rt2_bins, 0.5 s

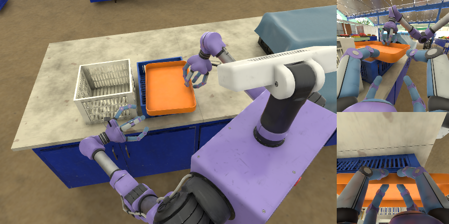R 598 -364 990, 21 27 -94, -14 96 24, 41, tips 0 -30 179, 30 0 179, 0 30 179, -30 0 178. L 612 1 971, -17 -98 6, -67 15 73, 106, tips 0 63 179, 63 0 179, 0 -63 179, -63 0 179. Camera -63 362 1854, 51 -42 -75, -68 -73 -5

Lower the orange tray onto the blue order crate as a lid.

0 128 128 128 128 128 128 217 128 134 128 124 128 128 128 124 128 133 128 128 128 128 128 128 128 128 117 128 128 128 128 128 128 128 128 128 128 128 128
